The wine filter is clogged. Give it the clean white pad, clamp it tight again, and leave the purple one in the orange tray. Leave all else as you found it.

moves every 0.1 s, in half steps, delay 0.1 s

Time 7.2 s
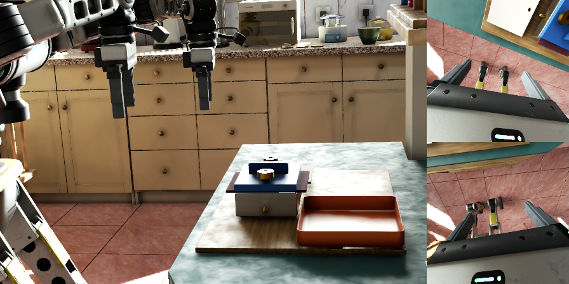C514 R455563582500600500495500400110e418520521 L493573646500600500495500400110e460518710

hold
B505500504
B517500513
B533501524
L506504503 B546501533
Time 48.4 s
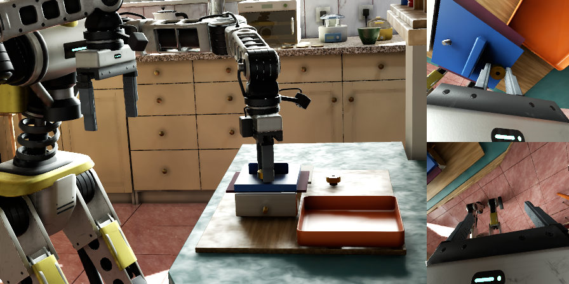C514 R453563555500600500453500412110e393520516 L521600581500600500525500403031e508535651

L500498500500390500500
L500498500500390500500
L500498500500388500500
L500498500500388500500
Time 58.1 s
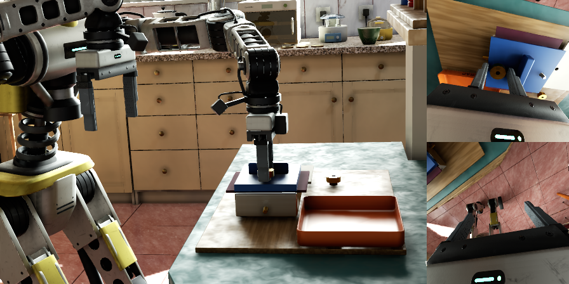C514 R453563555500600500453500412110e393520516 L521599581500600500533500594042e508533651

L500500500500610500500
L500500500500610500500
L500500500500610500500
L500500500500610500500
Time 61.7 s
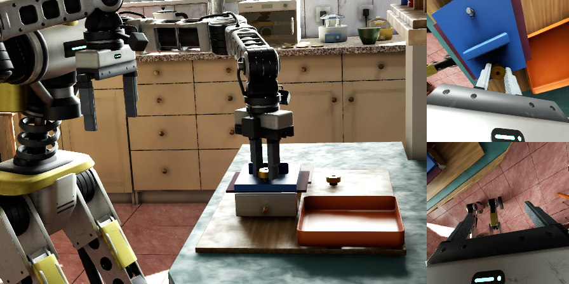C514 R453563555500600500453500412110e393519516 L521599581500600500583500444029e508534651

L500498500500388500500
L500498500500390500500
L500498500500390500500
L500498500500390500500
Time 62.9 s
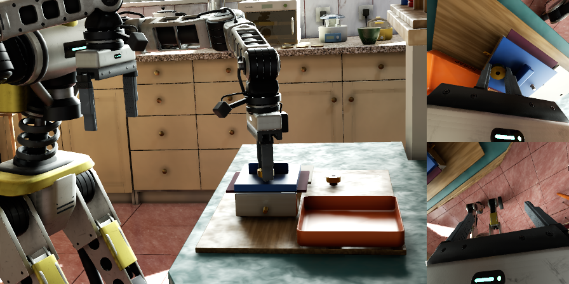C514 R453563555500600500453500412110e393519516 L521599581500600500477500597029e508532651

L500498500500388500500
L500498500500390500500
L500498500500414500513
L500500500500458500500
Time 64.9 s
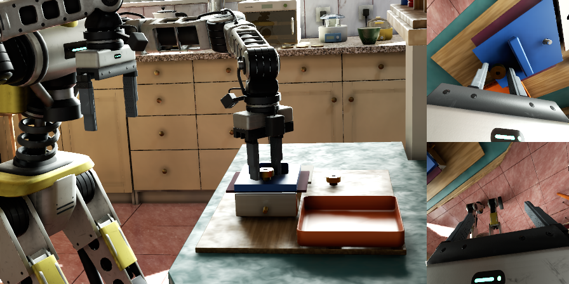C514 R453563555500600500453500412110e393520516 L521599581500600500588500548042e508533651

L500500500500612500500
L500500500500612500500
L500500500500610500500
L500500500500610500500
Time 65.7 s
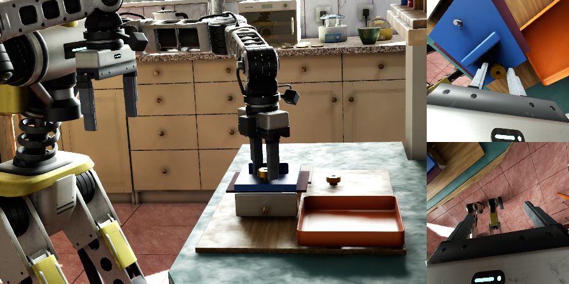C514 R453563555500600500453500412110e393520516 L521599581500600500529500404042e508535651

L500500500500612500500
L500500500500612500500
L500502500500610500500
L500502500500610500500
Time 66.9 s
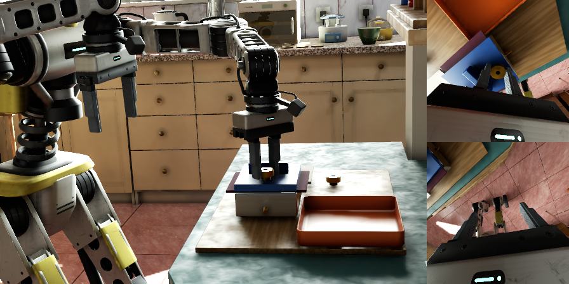C514 R454563556504600509447510416091e390522515 L521599581500600500415500447030e508536652

R510510518530524495500 L501500499500392500500
R510510515531524497491 L501500499500390500500
R510510515530524498500 L501500499500390500500
R510510518530524498491 L503500500500388500500
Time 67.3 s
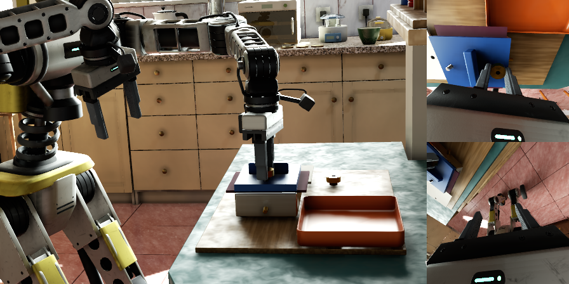C514 R456566560511595530434529431073e385526515 L521599581500600500472500404030e508535651

R510510518530522501500 L503500500500388500500
R509510517531522502492 L503500500500390500500
R512510517530524504500 L503500500500390500500
R512512517530524504492 L501500501500388500500
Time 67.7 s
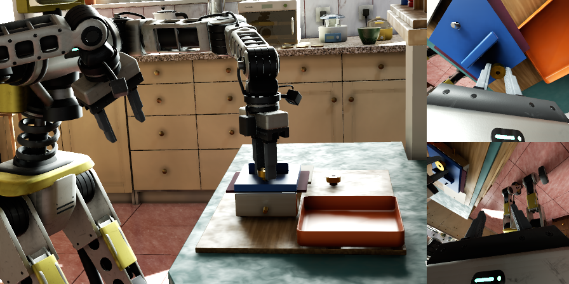C514 R458568564518586548423543452056e380530515 L521599581500600500553500415030e508535651

R513512518530524504500 L501500501500388500500
R512510517528524505492 L501500501500390500500
R512510517528524508500 L501500501500390500500
R512512517528522508492 L501500501500388500500
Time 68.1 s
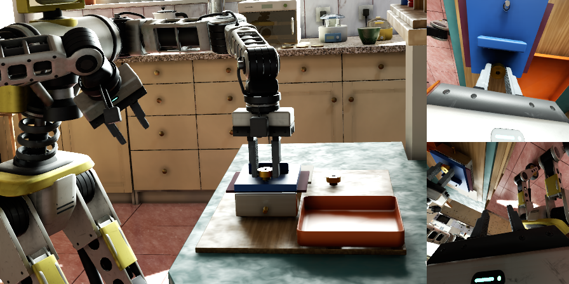C514 R461570567526574562415548478040e377533515 L521599581500600500598500482030e508534651

R513512518530522507500 L501500501500388500500e499488499
R513512518530524509492e492508500 L500500500500390500500
R512512517530522509500e494504500 L500500500500390500500
R513512518528522508496 L499500501500390500500
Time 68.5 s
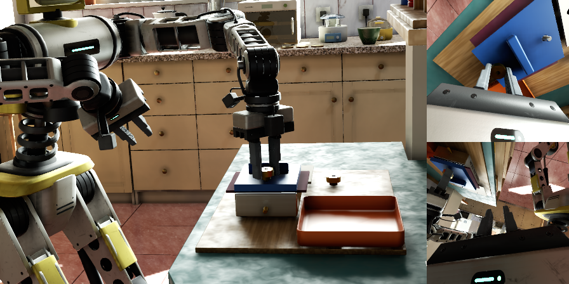C514 R464573572534559573410544507024e375535515 L521598581500600500573500569030e508532651

R513514515528522511500 L499500501500390500500
R513512515528522511500 L499500501500388500500
R514512517528522511500 L500500500500388500500
R513512518530520512500 L500500500499390501500
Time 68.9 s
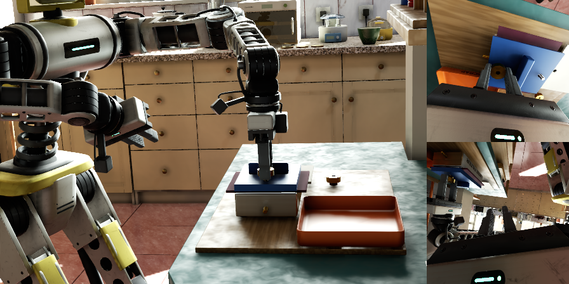C514 R467576575542546578410534528020e374537515 L521598581501600500508500600030e508531651

R512514517530520512500 L500500500499390501500
R514514514528522511500 L500500500500390500500
R514514514530522512500 L500500500500390500500
R512512514527518512500 L500500500500396500500
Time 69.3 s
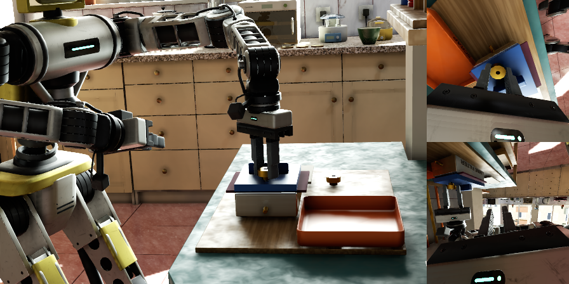C514 R470579579553531579415516551020e375542516 L521598581500600500424500565030e507530651

R507508510516510507500 L500500500500434500500
Re494520503
Re490522504
Re489524506
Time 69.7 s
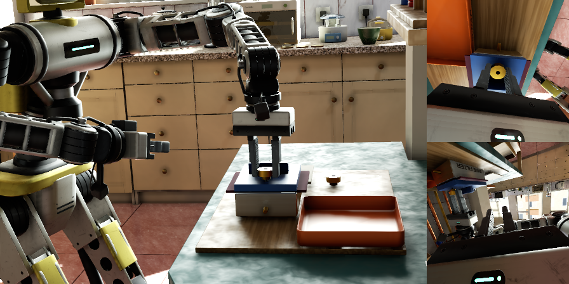C514 R472580580557525578418507557020e375545516 L521598581500600500405500531030e507529651

R500500500500500500500
R500500500e494522506
Re490528507
Re490526507
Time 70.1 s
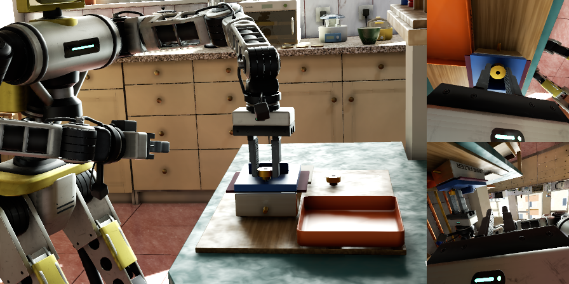C514 R472580580557525578418507557020e373549517 L521598581500600500405500532030e507529651

Re493524507
Re492526509
Re493528510
Re492530511
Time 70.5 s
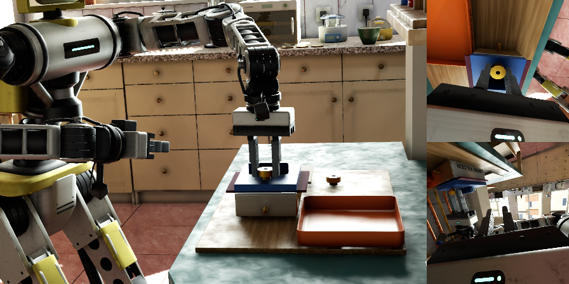C514 R471580580557525578418506557020e371555519 L521598581500600500405500532030e507529651

Re493532513
Re495534514
Re493540519
Re493544521
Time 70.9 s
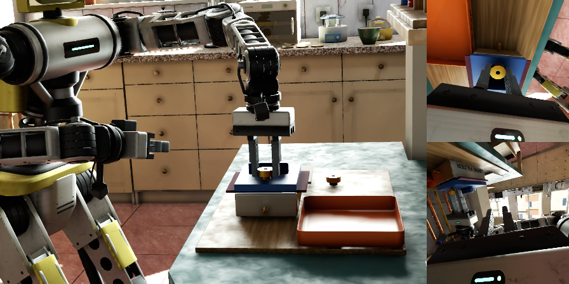C514 R471580580557525578418506557020e370562522 L521598581500600500405500532030e507529651

Re496546524
Re498550528
Re499554533
Re502556538
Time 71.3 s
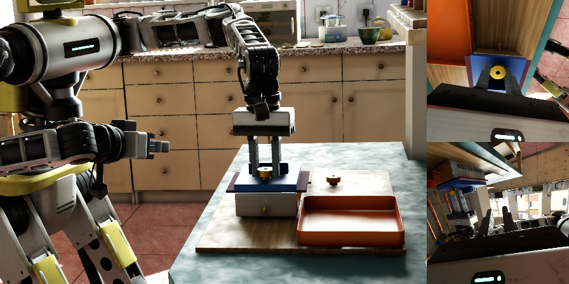C514 R471580580557525578418506557020e369572527 L521598581500600500405500532030e507529651

R503502503506504503500e501550537 L501500499500500500512
R509508508517512508500
R513514513527518512500 L499500499500520500500
R514514514530520512500 L497500500500564500500
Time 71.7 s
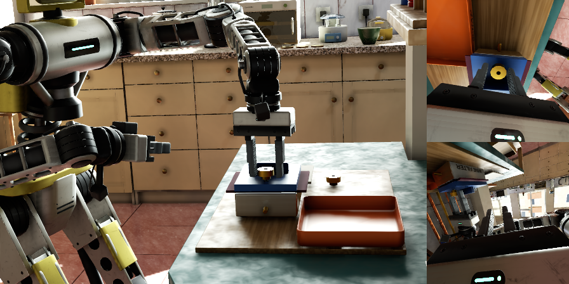C514 R472581581560522577421501561020e369582534 L521598581500600500405500532042e507529650

R514514514530520512500 L499500501500598500500
R514514514530520512500 L500500500500608500500
R513514513530520512500 L500500500500610500500
R513516513530520512500 L500500500500612500500
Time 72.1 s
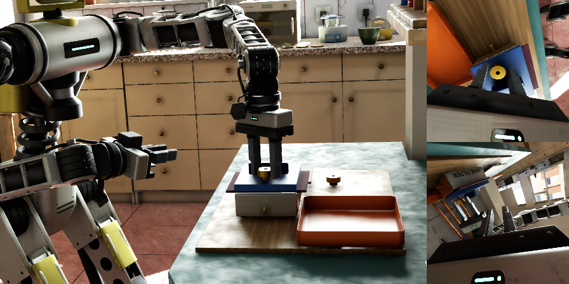C514 R476584584569510571432479570020e366587540 L521598581500600500442500581042e507530651

R513516513530520512500 L500500500500610500500
R514514511530520512500 L500502500500610500500
R513514510530520512500 L500500500500610500500
R513516510530520512500 L500500500500610500500
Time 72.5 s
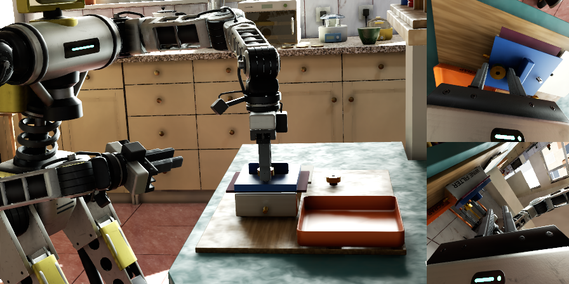C514 R479588587580501560447454571020e363592548 L521599581500600500531500595042e508532651

R513516510530520512500 L500500500500610500500
R513514510530520512500 L500500500500612500500
R511514508531520511500 L500500500500612500500
R511514508531520511500 L500500500500610500500
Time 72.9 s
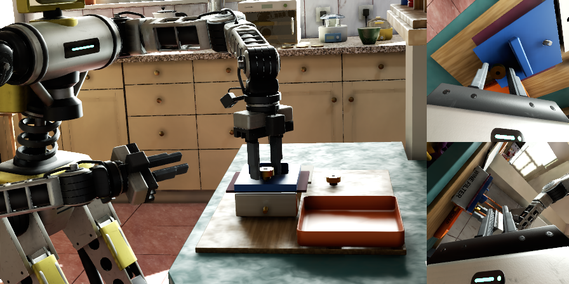C514 R482591589588496546463434565020e361596555 L521598581500600500592500540042e508533651

R511516508530520509500 L500500500500610500500
R511514508530520509500 L500500500500610500500
R510514507530520509500 L500500500500610500500
R509514506530522509500 L500500500500610500500
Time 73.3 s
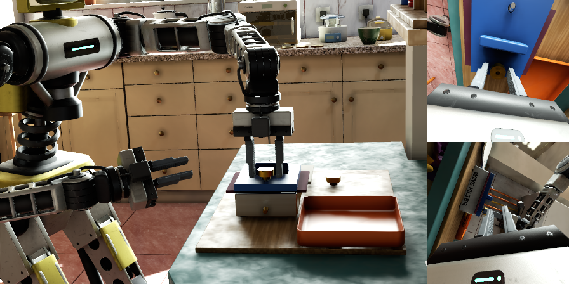C514 R484594590594493533475419554020e361598560 L521598581500600500595500469042e508534651

R509516506530522509500 L500500500500612500500
R509514506531522508500 L500500500500612500500
R509514506530522507500 L500500500500610500500
R509512506530522507500 L501500501500610500500
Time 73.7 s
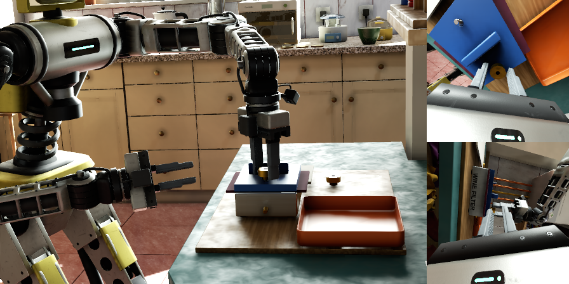C514 R486597591599493515488407536020e361602570 L521598581500600500541500409042e508535651

R507512504526520505500 L501500501500610500500
R504508501514512503500 L500500500500610500500
L499500499500590500500
L500500500501546501500
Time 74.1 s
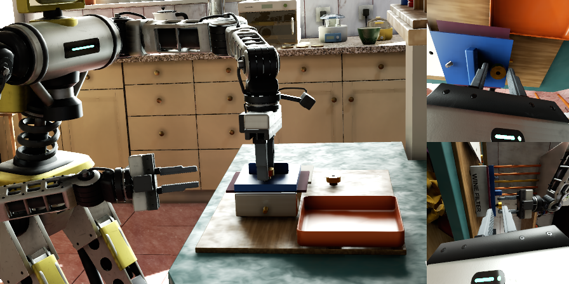C514 R488599592600495500495402520020e361604584 L521598581500600500452500412042e508536652

L500500500
hold
hold
L500500500499546499500
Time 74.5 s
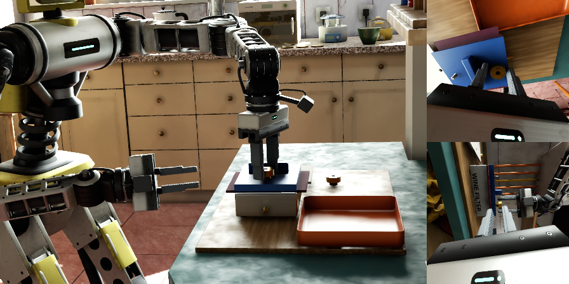C514 R488599592600495500495402520020e361604584 L521598581500600500442500418042e508536651

L500500500499586499500
L500500500500562500500
L501500499500522500500
hold
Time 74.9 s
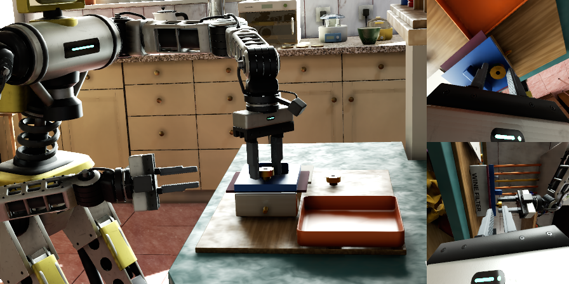C514 R488599592600495500495402520020e361604584 L521598581500600500414500448042e508536652

hold
L500500500500500500460
L500500500500500500460
L500500500500500500463
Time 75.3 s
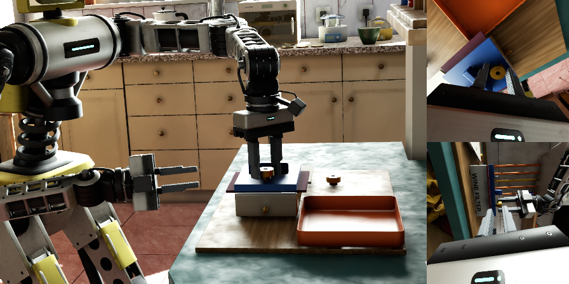C514 R488599592600495500495402520020e361604584 L521598581500600500414500449030e508536652

hold
L500500500500492500500
L500500500500452500500
L500498500500412500500
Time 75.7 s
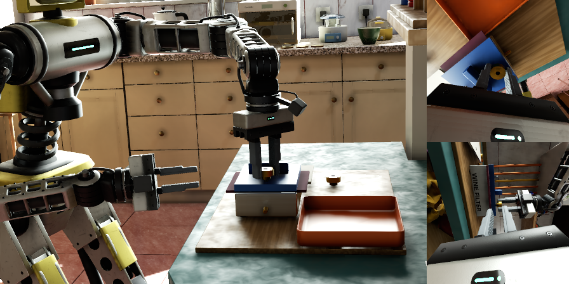C514 R488599592600495500495402520020e361604584 L521598581500600500423500437030e508536652

L500500500500500500500
hold
hold
hold
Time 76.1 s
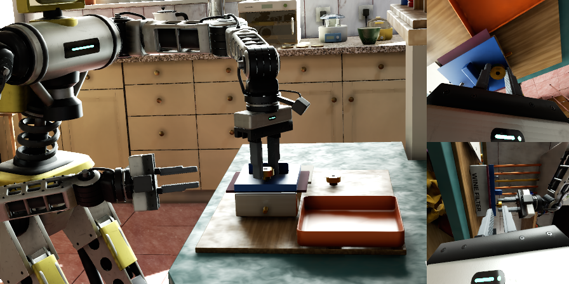C514 R488599592600495500495402520020e361604584 L521598581500600500423500437030e508536652

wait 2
Re503500489
Re506498465
Re513496440
Re520492425
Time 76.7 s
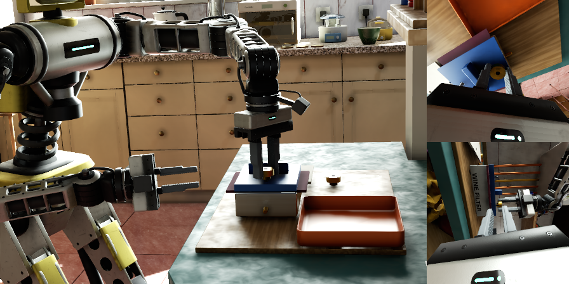C514 R488599592600495500495402520020e361604580 L521598581500600500423500437030e508536652

Re527488417
R500500500e532484417
Re538482420
Re541478426
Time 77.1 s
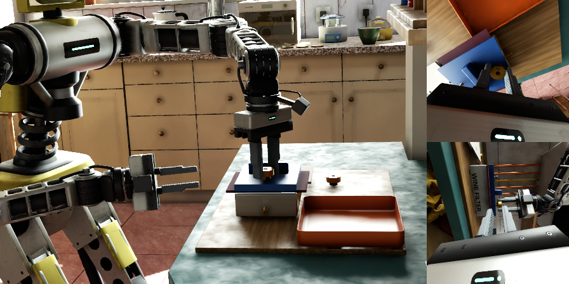C514 R488599592600495500495402520020e367601563 L521598581500600500423500437030e508536652

Re544476431
Re547474437
Re550472443
Re551470450
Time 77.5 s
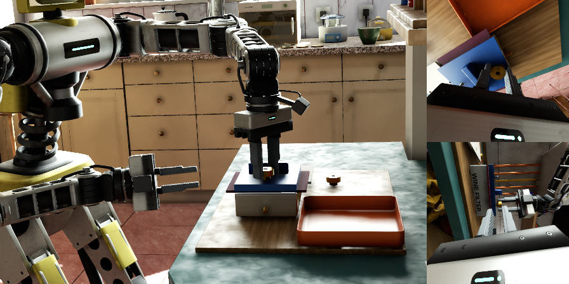C514 R488599592600495500495402520020e376596548 L521598581500600500423500437030e508536652

Re552468455
Re553466459
Re557466464
Re557466469
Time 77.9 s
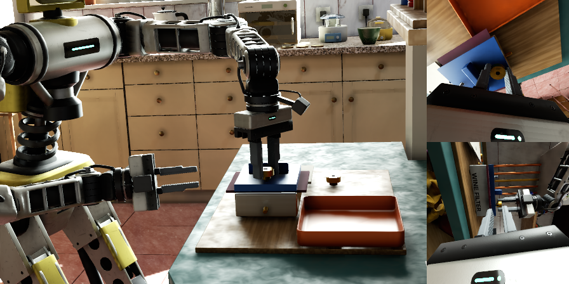C514 R488599592600495500495402520020e387589537 L521598581500600500423500437030e508536652

Re558464472
Re560464478
Re548472485
hold
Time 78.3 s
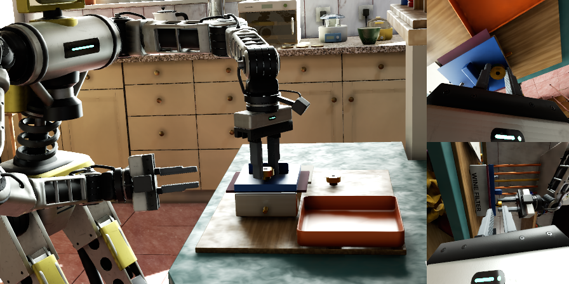C514 R488599592600495500495402520020e400581531 L521598581500600500423500437030e508536652

R500500500
hold
hold
L500500500500456500500
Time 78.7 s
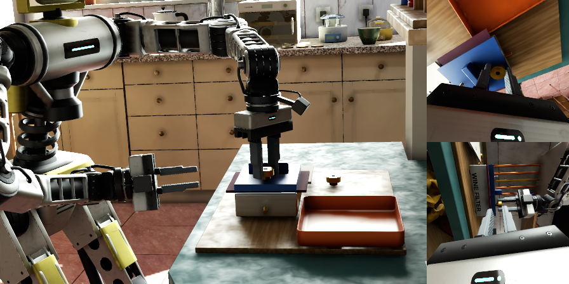C514 R488599592600495500495402520020e402580530 L521598581500600500423500437030e508536652

L500498500500410500500
L500498500500394500500
L500498500500394500500
L500496500500394500500
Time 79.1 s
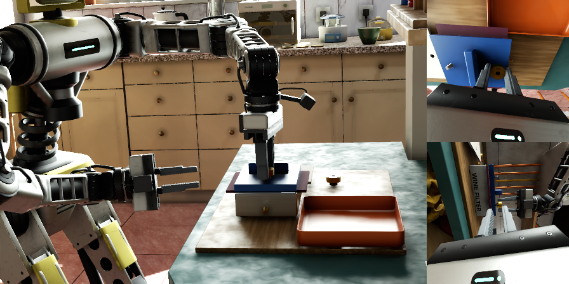C514 R488599592600495500495402520020e402580530 L521598581500600500475500403030e508536652

L500496500500392500500
L500496500500392500500
L500496500500394500500
L500494500500394500500
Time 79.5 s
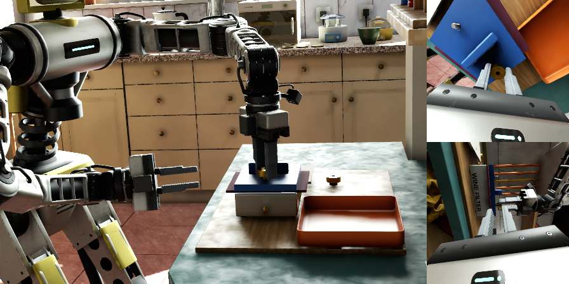C514 R488599592600495500495402520020e402580530 L521598581500600500552500415030e508536652

L500494500500392500500
L500494500500392500500
L500494500500392500500
L501494499500394500500
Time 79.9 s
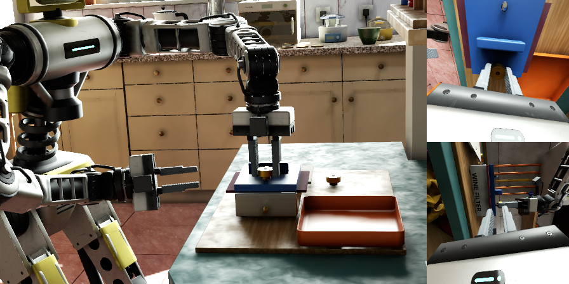C514 R488599592600495500495402520020e402580530 L521598581500600500598500479030e508536651

L501494499500394500500e497488497
L501494499499392499500
L501494499499392499500
L501494499499394499500
